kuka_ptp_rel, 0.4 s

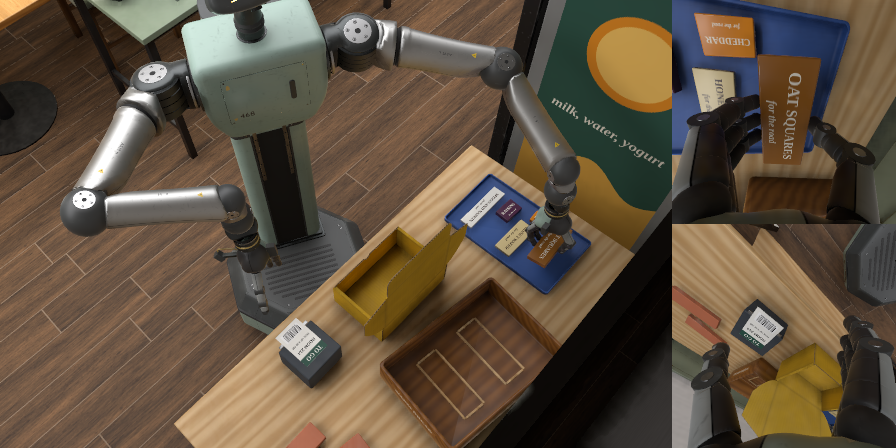R joints 96 37 -108 130 -71 -23 15, 446 -120 201, 29 9 -95, -93 27 -26, 126, tips 0 -75 145, 23 74 147, 0 74 147, -23 74 147. L joints 72 69 -99 62 -59 2 -64, 495 648 72, 9 8 -99, 85 51 12, 50, tips 0 36 145, 23 -33 146, 0 -33 147, -23 -32 146. Torso joints 795. Base. Camera 1194 -83 1646, -51 10 -85, 28 96 -5

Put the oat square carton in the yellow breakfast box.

R: PTP_REL {A1 -0.03, A2 0.02, A3 0.01, A4 -0.23, A5 0.08, A6 0.11, A7 -0.25}
L: PTP_REL {A1 -4.51, A2 13.41, A3 6.08, A4 30.91, A5 -0.08, A6 -14.07, A7 13.09}
L: GRIP(35.5)
